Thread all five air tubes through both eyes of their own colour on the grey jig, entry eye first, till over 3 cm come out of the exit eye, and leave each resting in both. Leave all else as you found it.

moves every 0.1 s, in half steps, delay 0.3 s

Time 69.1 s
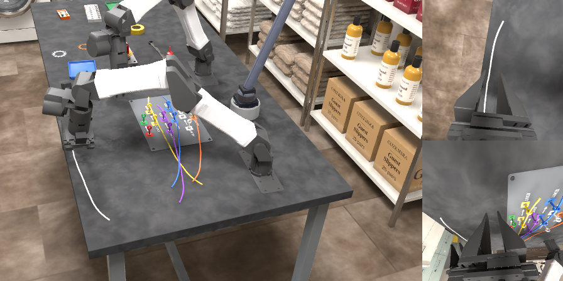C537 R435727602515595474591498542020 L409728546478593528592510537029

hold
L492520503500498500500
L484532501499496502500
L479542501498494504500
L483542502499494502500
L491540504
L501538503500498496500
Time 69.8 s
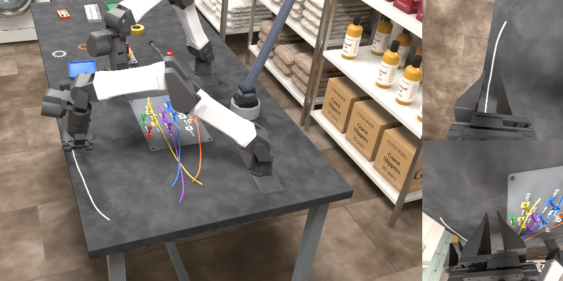C537 R435727602515595474591498542020 L407730546477593528592511539029

L506536501499500493500
L508534502499500493491
L508530502
L509530500498500495489
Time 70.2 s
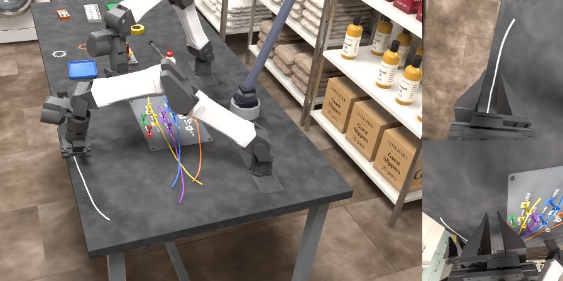C537 R435727602514595474591498542020 L405736546475593527590512541029

L511540501500500491500
L508542502
L509546505497500492500
L509548500
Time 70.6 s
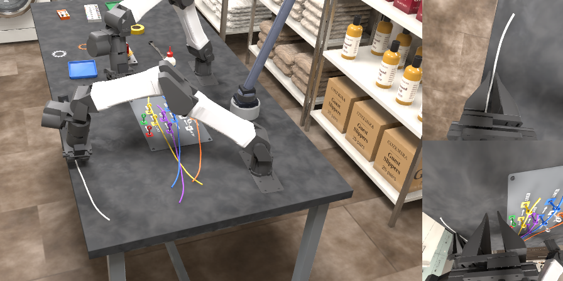C537 R435727602514595474591498541020 L406739546477593528591510541008

L509548500
L509548500498500490503
L509548500498500490503
L511548501496500491495
L511548501496500491500
L511548501496500491497
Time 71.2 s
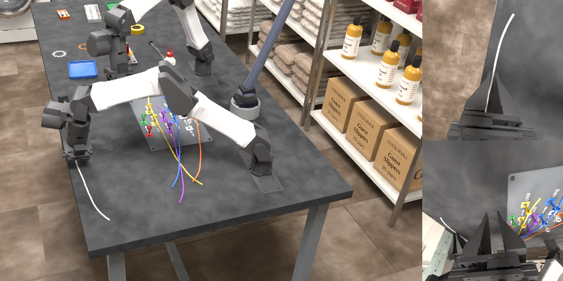C537 R435727602514595474591498542020 L406739546478593529591509541011

hold
L511548501496500491504
hold
hold
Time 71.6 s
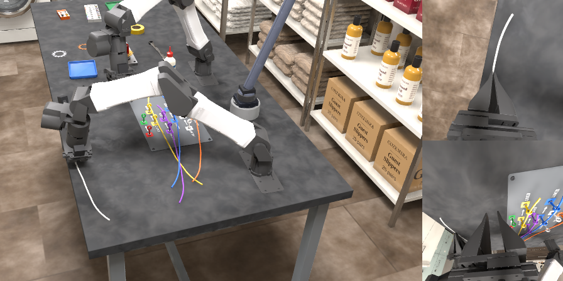C537 R435727602514595474591498541020 L406739546478593529591509541002

hold
L520512506497502496500
L532478512497506501500
L562462523497510501500
L580454532496514503500
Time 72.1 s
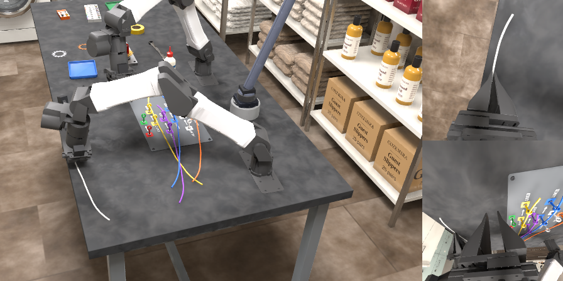C537 R435727602514595474591498542020 L406739546477593529591510541003

L590458535497514505500
L594466537497512505500
L598482537498512504500
L601496540497512501500
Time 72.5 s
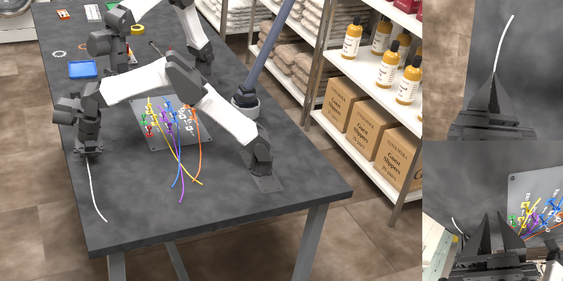C537 R435727602514595474591498542020 L417736550480593530593509536003

L593510534498510499500
L578518529498506499500
L557522520
L541524517
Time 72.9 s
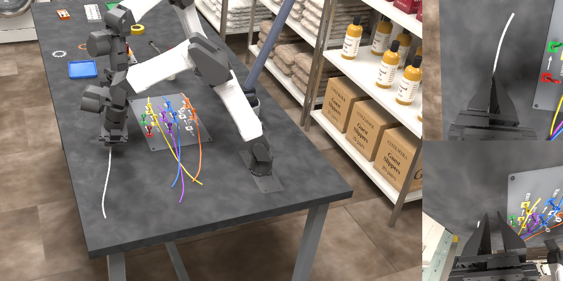C537 R435727602514595474591498542020 L435731558480593531595511528003

L525528508500500500500
L513526502499500497513
L504516500
hold
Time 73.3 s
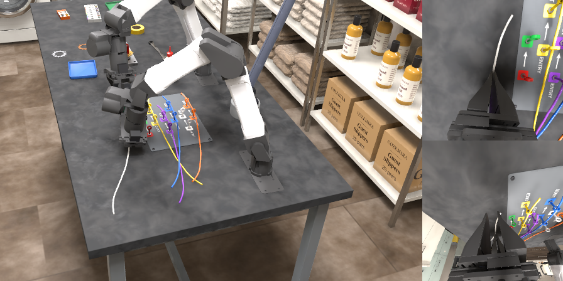C537 R435727602514595474591498542020 L448736563482593531596511525003

hold
hold
hold
R506496488501506503500 L501482494500500500500
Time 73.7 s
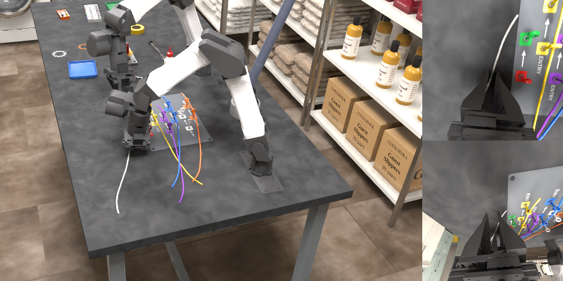C537 R435727602514595474591498541020 L449739563482594531596510525016

R519492472501512503504 L503456481501500503500
R533502449502520501500 L517446455498498504500
R546518429500522500503 L529454422494496504500
R551530414499524502500 L538466400492494503500
R547532412499524502500 L543476390492494503500
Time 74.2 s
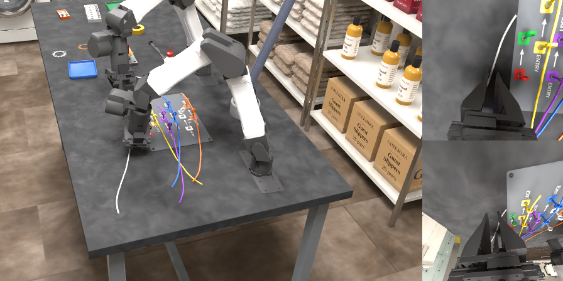C537 R437726598513596474593498536024 L450734560482594531596510525016

R536528431499522502500 L549486388492494503500
R520520456502518501500 L550490391491496504503
R513512475502510501500 L549490392491496504500
R506508485500506500500 L546488389491494504500
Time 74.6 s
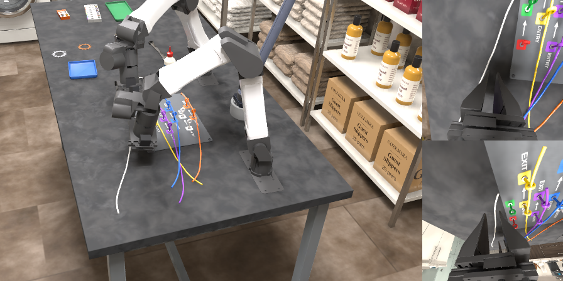C537 R447731583508596472598498521027 L457728540478594525595514529016

R503506495 L541486389493494505500
L539484394493494505500
L539486398494496504500
L539490407494496504500
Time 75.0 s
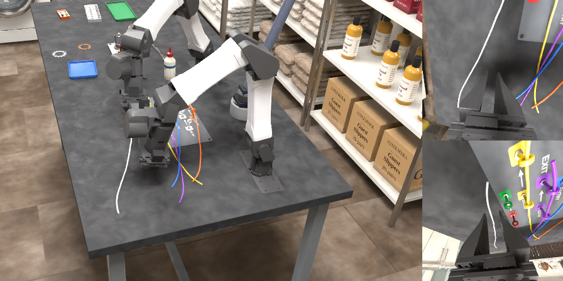C537 R449733578506596472599498514027 L465726518474595518593519531019

L529494430
L518494453499498502500
L507496477
L502498492
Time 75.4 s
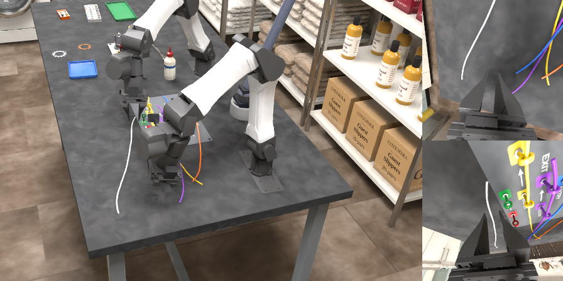C537 R449733578506596471599498514027 L472724499471595512591524533019

hold
hold
R498508477499500502500
R496510455
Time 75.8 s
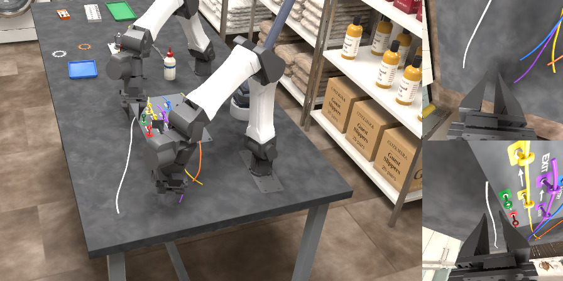C537 R449733578506596471599498514027 L474724494471595511591524534019

R493512443496500503500
R493514449
R496520469502502501500
R497526487505502498500
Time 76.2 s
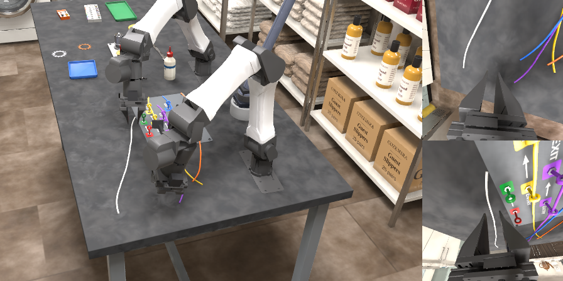C537 R448734571505595470599499514027 L474724494471595511591524534019

R502528501506500496500
R505526503505500498493
R505524503505500498500
R501524503505500498488
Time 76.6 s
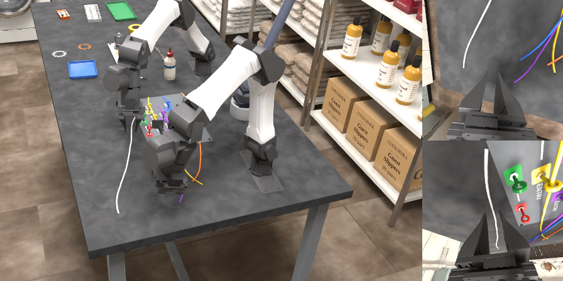C537 R447738568506596472599498513027 L474724494471595511591524534019

R504530505
R500534504505500498494
hold
hold
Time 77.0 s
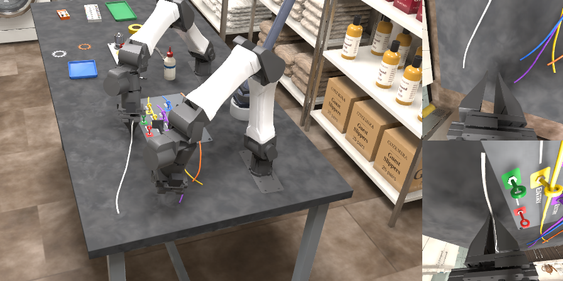C537 R448739568506596473599497514006 L474724494471595511591524534019

hold
hold
R510500498502500496500
R522466493499498497500
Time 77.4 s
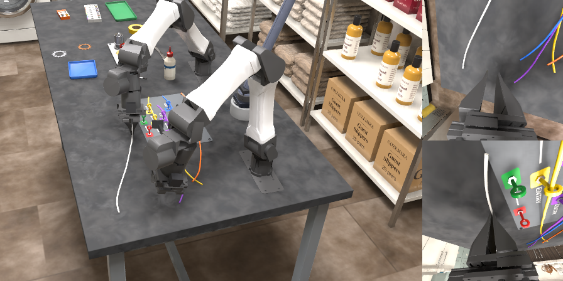C537 R448739568507596473599497514002 L474724494471595511591524534019

R536436491500498496500
R552418486500496496500
R571424476497496492500
R590446470497494492500
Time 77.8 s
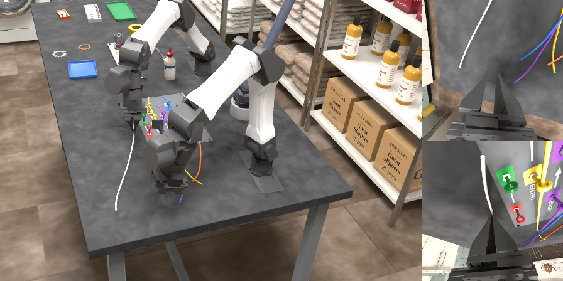C537 R451736568508596474599495514002 L474724494471595511591524534019

R601466469498494490500
R606474469498494490500
R605482466499496488500
R605488466499494488500
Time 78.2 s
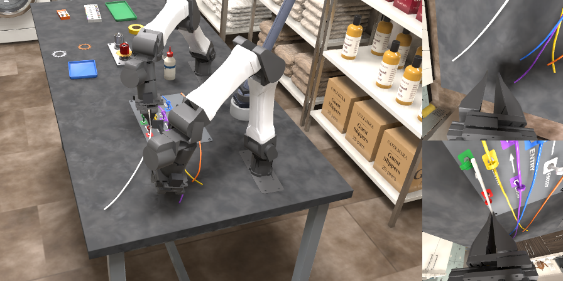C537 R466726564515596476598489517002 L474724494471595511591524534019

R607496467501494489500
R604506473504494488500
R585524479503496490500
R561538486504498493500
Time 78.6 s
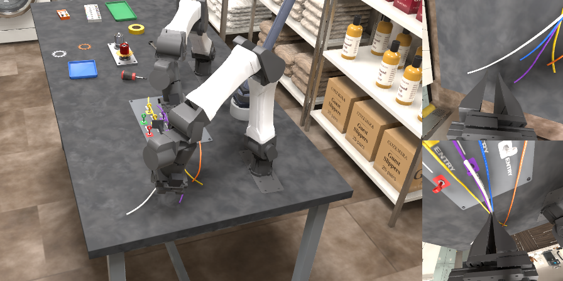C537 R486722557522594475596483521002 L474724494471595511591524534019

R536536496503498495500
R514528503
R502518510501500498500
R497508510
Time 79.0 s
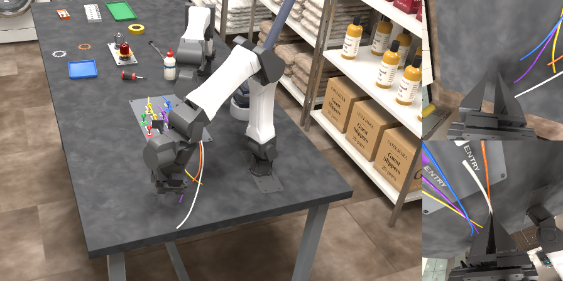C537 R501726553528593477595477523002 L474724494471595511591524534019

R497496505
hold
hold
hold
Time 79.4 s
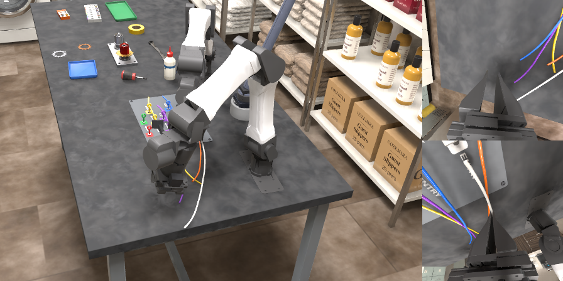C537 R501731555529593479594476523002 L474724494471595511591524534019

hold
R496490498490502497500
R494490499485502494500
R493492501483504494500
R496494500485504494500
R499494502488502496500
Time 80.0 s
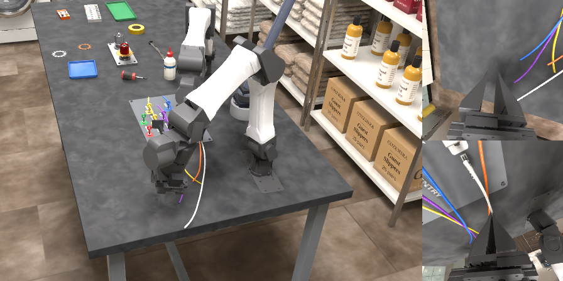C537 R501731555530592476594476523002 L474724494471595511591524534019

hold
hold
hold
hold
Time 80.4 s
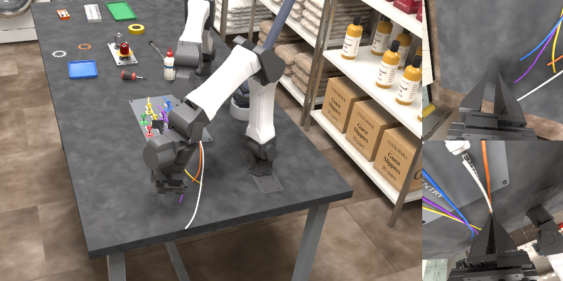C537 R500730555532589467594475524002 L474724494471595511591524534019

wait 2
R497498501
R496502503498502499500
R496502503
R497498501
hold
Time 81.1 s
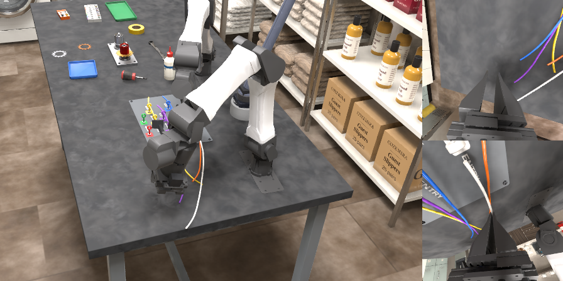C537 R500731555532589467594475524002 L474724494471595511591524534019

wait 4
R497492501
R496492503
R496494503498502499500
R496496503
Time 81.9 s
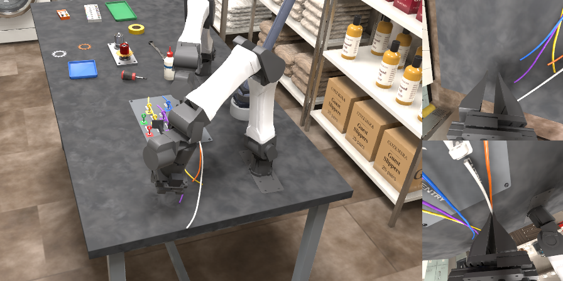C537 R499732556532589468594475523002 L474724494471595511591524534019

R498496504
R497494505
R495492509
R490490515496498498500
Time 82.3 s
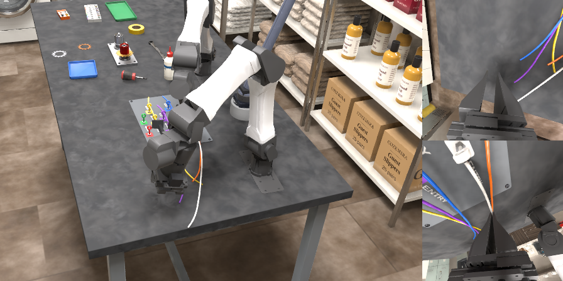C537 R499731556531589467594475522002 L474724494471595511591524534019

R487488525495498497500
R485486533494498499500
R485486542494498499500
R485490542494496499500
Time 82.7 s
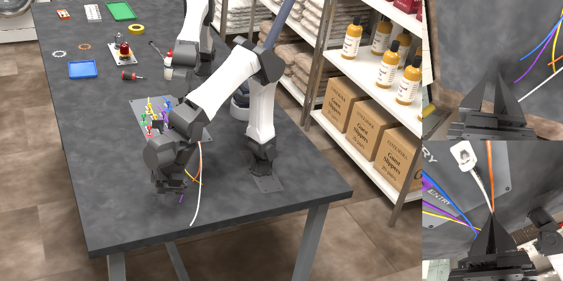C537 R498731558532589467594475523002 L474724494471595511591524534019

R487494538495498497500
R491498531
R494498521
R494498515
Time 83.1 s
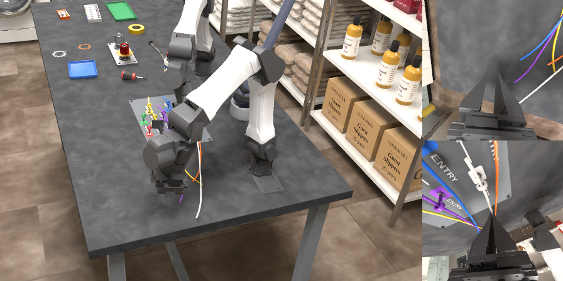C537 R495729566533588465594475525002 L474724494471595511591524534019

R495496509
R498496504497498501500
R500496500
hold
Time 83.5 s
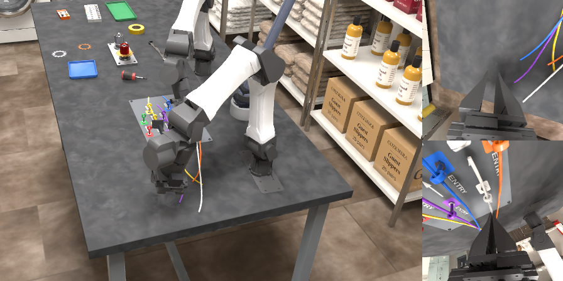C537 R493730571534587464593474525002 L474724494471595511591524534019

hold
hold
R502498501496500498500
R503500504
hold
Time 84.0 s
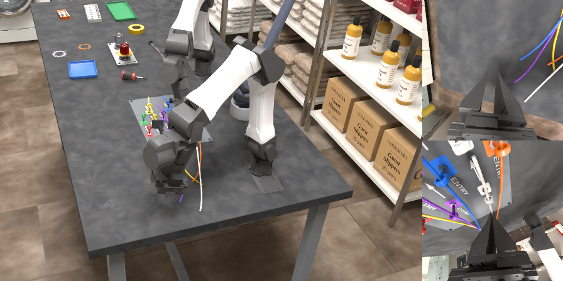C537 R493730572534587465593474526002 L474724494471595511591524534019

R499496502498500499500
hold
R500496500
hold
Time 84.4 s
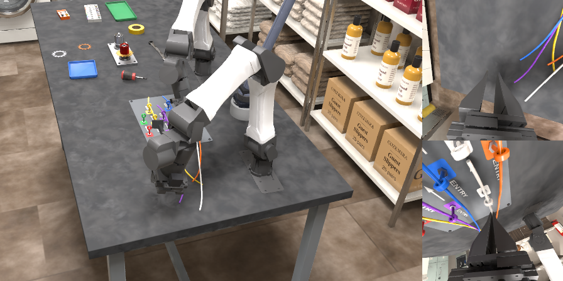C537 R494731572534587464593474526002 L474724494471595511591524534019

R498496499498500499500
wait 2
R499496502497498501500
R500496504497496501500
R499496506498496499500
R497498510
R495500518500498504500
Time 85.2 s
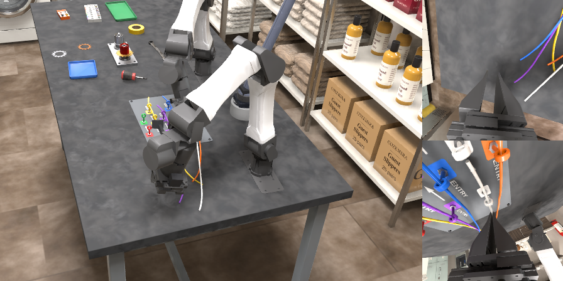C537 R494731573535587464593474527002 L474724494471595511591524534019

R493502523501496507500
R492500516
R495500509
R498498504499500502500
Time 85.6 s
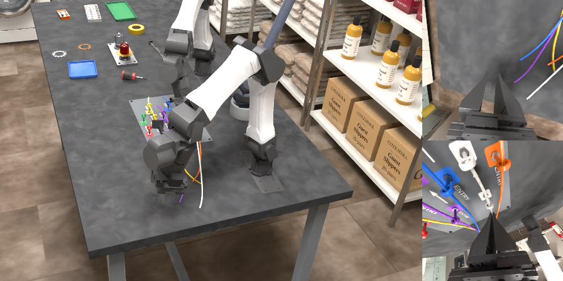C537 R493731575534587465593475528002 L474724494471595511591524534019

hold
hold
hold
R502500501500500500500
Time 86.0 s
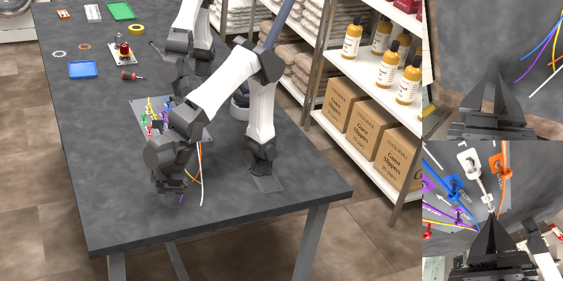C537 R493732577534588466593476529002 L474724494471595511591524534019

hold
hold
hold
R500500500500500500518
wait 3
R502502496502500501500
R507506490506498501500
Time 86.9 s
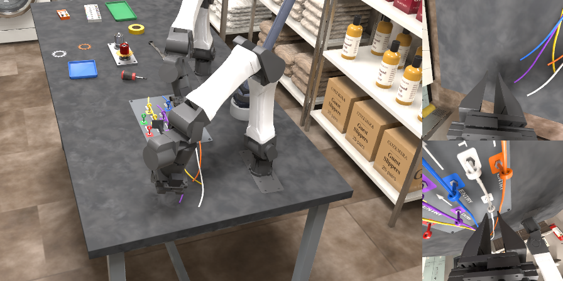C537 R493731577533588466593476529020 L474724494471595511591524534019

R511512479512496504500
R515518467518494505500
R515520463520494506500
R514518469518494505500
R511514479513496505500
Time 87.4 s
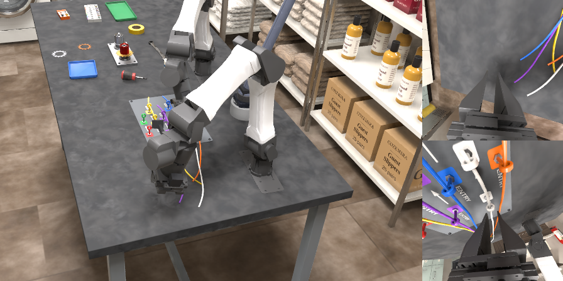C537 R495733573532590472592476530020 L474724494471595511591524534019

hold
hold
hold
hold
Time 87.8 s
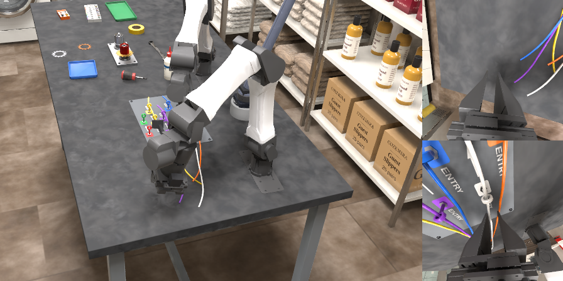C537 R497735568531593481592476531020 L474724494471595511591524534019

hold
R493500496
R485498494501500498480
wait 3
R497502501
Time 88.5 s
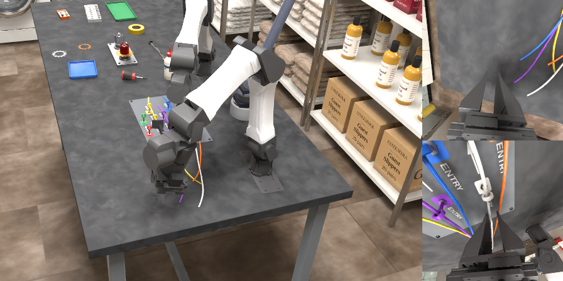C537 R495735567531593481592475531002 L474724494471595511591524534019

R495498511500500500500
R494494521
R493494530499500502500
R492492529497500501500
R493490528
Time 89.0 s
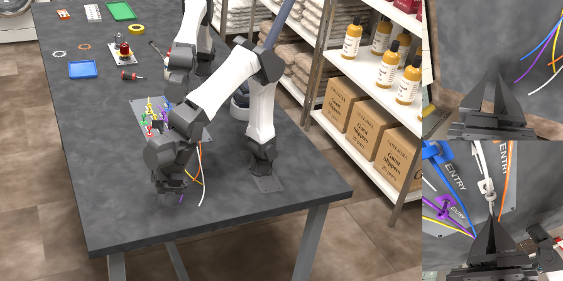C537 R494735569531593481592475531002 L474724494471595511591524534019

R493490523
R496494516
R495496509500500500518
hold
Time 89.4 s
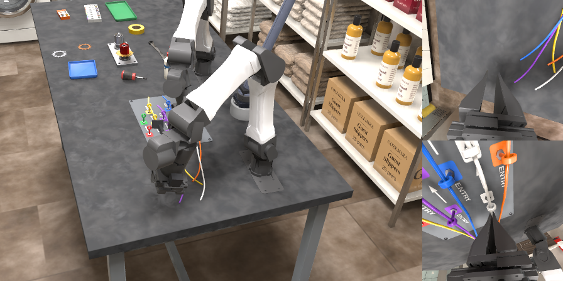C537 R494734574531593480592476531002 L474724494471595511591524534019

hold
hold
hold
hold
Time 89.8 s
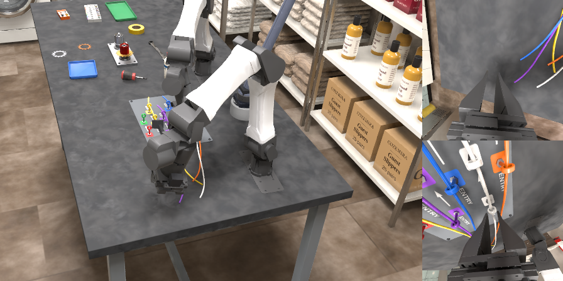C537 R493734575531593481592476531020 L474724494471595511591524534019

R500478500
R497460501497500501505
R486438502495500504500
R478424507495498509516
R456422516493498519500
R435430525489498526516
R423434528487498529500
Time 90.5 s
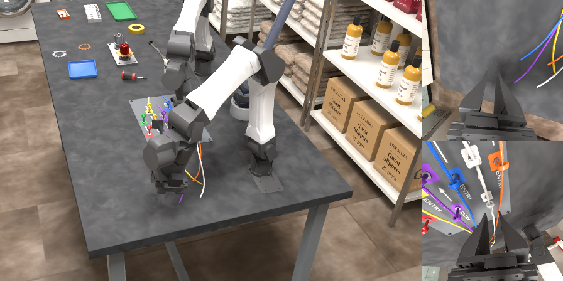C537 R492728576530593480592476531025 L474724494471595511591524534019

R421434527486498531513
R424436522486498531500
R428436517485498528505
R443450514489498521500
